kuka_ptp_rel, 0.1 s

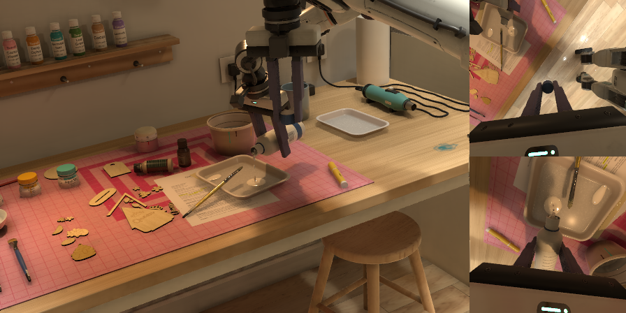R joints 89 30 -127 46 -75 73 -50, 569 -416 67, -12 -24 -96, 90 -43 0, 51. L joints 112 -17 -111 56 -56 81 156, 459 -130 264, 0 0 -100, -100 -1 0, 29. Torso joints 380. Camera 175 971 678, 31 -86 -40, -95 -30 -9

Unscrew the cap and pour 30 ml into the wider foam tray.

R: PTP_REL {A1 0.11, A2 -0.17, A3 -0.23, A4 0.18, A5 -0.27, A6 0.06, A7 0.44}
R: GRIP(45.0)
L: GRIP(22.9)
